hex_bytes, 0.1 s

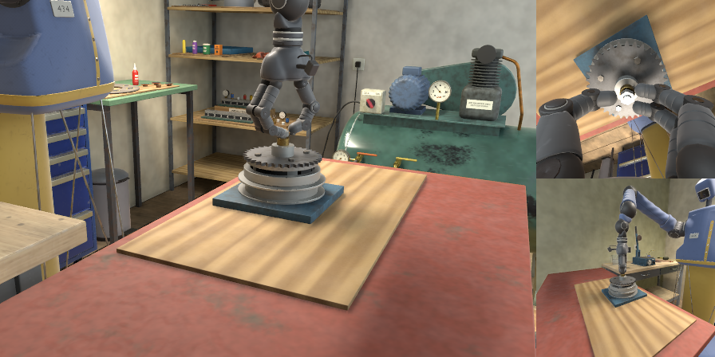R 40 222 1057, 0 100 0, -82 0 -57, 24, tips 0 -24 159, 15 22 160, -15 22 160. Camera 374, 1 29 96, 100 -3 0

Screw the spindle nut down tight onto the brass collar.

7FA8048058078065B3D84800800800800800800800800800
